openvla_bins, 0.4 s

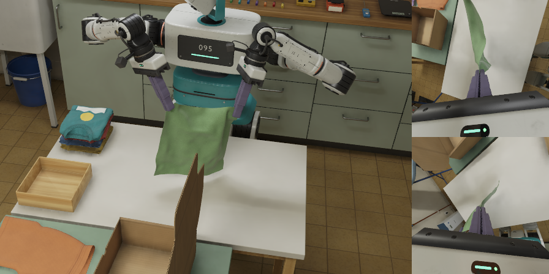R -111 -93 1606, 36 82 45, -61 -15 78, 2. L 96 -76 1681, -29 88 38, -22 -44 87, 2. Base. Camera 1184, 3 -81 -59

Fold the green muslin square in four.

122 132 125 147 165 142 0 126 118 115 130 135 111 3 128 128 128
